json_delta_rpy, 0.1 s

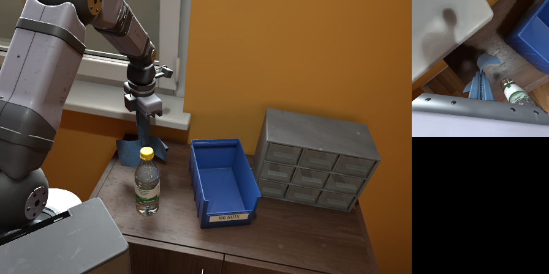R 333 -356 123, 0 0 -100, -100 -1 0, 2. Camera -328 -14 738, 59 -52 -62, -59 -80 10

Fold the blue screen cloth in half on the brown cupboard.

{"arm": {"position": {"x": 7.5, "y": 7.5, "z": 0.5}, "rotation": {"roll": -0.2, "pitch": 0.5, "yaw": 3.2}, "grip": 0.00}}
